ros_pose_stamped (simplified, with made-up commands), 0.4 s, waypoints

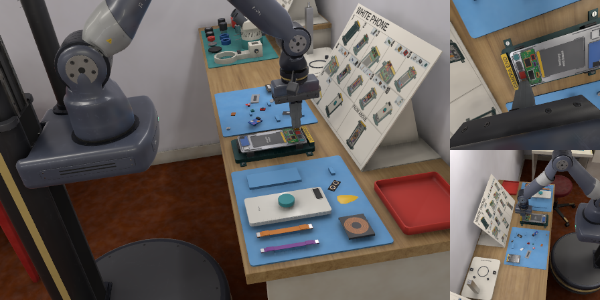R 534 31 47, 1 0 -100, -100 -1 -1, 0. Base. Camera 316 -914 593, 2 85 -53, 99 -10 -12
pose: {position: {x: 0.5344, y: 0.0307, z: 0.0469}, orientation: {x: -0.710, y: 0.704, z: -0.002, w: 0.004}}
gripper: {position: 0.0000}
base: {forward: 0.0000, left: 0.0000, turn_left: 0.000}

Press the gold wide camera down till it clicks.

pose: {position: {x: 0.5334, y: 0.0309, z: 0.0384}, orientation: {x: -0.711, y: 0.704, z: -0.002, w: 0.004}}
base: {forward: 0.0000, left: -0.0001, turn_left: 0.000}
